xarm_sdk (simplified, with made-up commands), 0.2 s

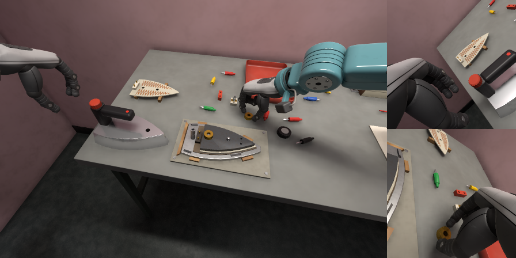R 570 -210 818, 0 0 -100, 86 51 0, 15, tips 15 26 124, 15 67 125, 6 45 63. L 546 244 937, 0 0 -100, -94 35 0, 38, tips 15 -20 125, 24 -73 126, 7 -74 126. Base. Camera 213 -8 1204, 63 -7 -77, -10 -99 0
right.set_servo_cartesian([569.7, -209.6, 818.3, -179.8, 0.2, 120.5])
right.set_gripper_position(129)
right.move_thumb(14.7, 26.3, 124.2)
right.move_index(15.3, 66.6, 125.2)
right.move_middle(6.3, 45.3, 63.3)
left.set_servo_cartesian([546.0, 244.3, 937.2, -180.0, 0.2, -110.6])
left.set_gripper_position(339)
left.move_thumb(15.3, -20.2, 124.7)
left.move_index(23.6, -73.2, 125.6)
left.move_middle(6.8, -73.7, 125.7)
base.move(0.0, 0.0, 0.0)

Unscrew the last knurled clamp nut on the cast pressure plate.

right.set_servo_cartesian([568.9, -207.5, 839.3, -179.8, 0.2, 106.0])
right.set_gripper_position(171)
right.move_thumb(14.8, 22.9, 124.2)
right.move_index(15.2, 71.0, 125.2)
right.move_middle(6.3, 45.3, 69.3)
left.set_servo_cartesian([545.9, 244.2, 937.4, -180.0, 0.2, -110.6])
left.move_thumb(15.4, -19.8, 124.7)
left.move_index(24.0, -73.2, 125.6)
left.move_middle(7.5, -73.7, 125.7)
base.move(-0.1, -0.1, 0.0)
